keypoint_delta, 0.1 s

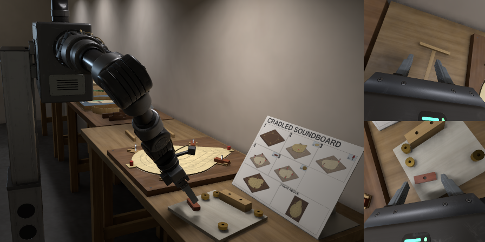R 42 531 1083, 51 84 19, 34 0 -94, 82. L -168 439 1949, 52 80 31, 52 0 -86, 56. Base. Camera 593, 1 26 97, 100 -4 0

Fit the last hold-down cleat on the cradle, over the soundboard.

R501503500 L500500500 B500500500
